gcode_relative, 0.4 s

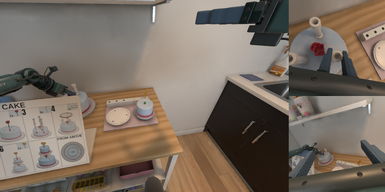R 421 -130 521, 71 70 -7, 70 -71 -4, 110. L 615 468 157, 57 -23 -79, -37 -93 0, 23. Base. Camera 116 6 527, 80 6 -59, 7 -100 0

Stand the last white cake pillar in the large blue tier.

T2 G91 G1 X-0.1 Y-0.7 Z-0.3 A-0.3 B0.0 C0.0 S33.6
